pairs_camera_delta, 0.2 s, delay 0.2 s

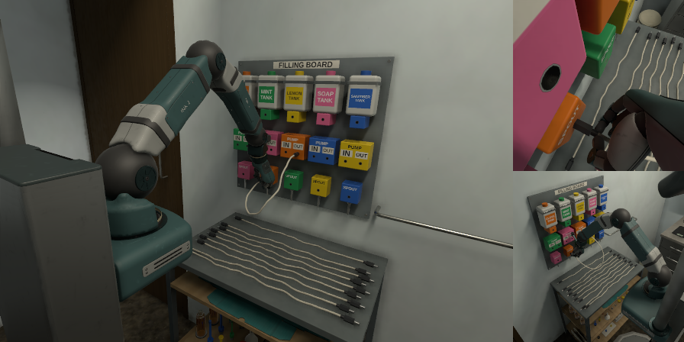R 15 50 1159, -31 46 83, 62 76 -20, 0, tips 15 36 105, 19 54 108, 7 44 67. Base. Camera 591, 3 -96 -28

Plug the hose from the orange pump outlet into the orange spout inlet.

position x=+0 y=+0 z=-1 rotation rx=+0.0 ry=-0.1 rz=-0.1 grip=+8 thumb thumb_x=+4 thumb_y=-5 thumb_z=+2 index index_x=-1 index_y=+9 index_z=+0 middle middle_x=-1 middle_y=+1 middle_z=+5 | base forward=+0 left=+0 turn_left=+0.0
